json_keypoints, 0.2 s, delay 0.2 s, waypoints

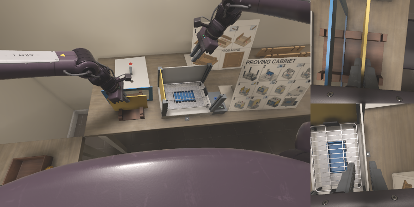R 608 -244 261, 6 34 -94, 100 -1 6, 25. L 477 104 130, 3 -32 -95, -100 0 -3, 4. Base. Head -6 60. Camera 124 -7 688, 49 -5 -87, -10 -100 0
{"right": {"points": [600.4, -285.5, 373.9, 585.3, -244.1, 260.1, 629.8, -244.5, 262.8]}, "left": {"points": [473.2, 141.9, 243.5, 464.9, 103.7, 129.5, 488.5, 103.6, 130.2]}, "base": [0.0, 0.0, 0.000], "head": [-0.100, 1.050]}

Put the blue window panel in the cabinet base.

{"right": {"points": [593.6, -262.9, 371.9, 577.6, -221.7, 258.1, 622.0, -222.1, 260.4]}, "left": {"points": [471.3, 142.4, 269.7, 466.2, 104.1, 155.6, 486.6, 104.2, 156.5]}, "base": [-0.2, 0.2, 0.000], "head": [-0.093, 1.047]}
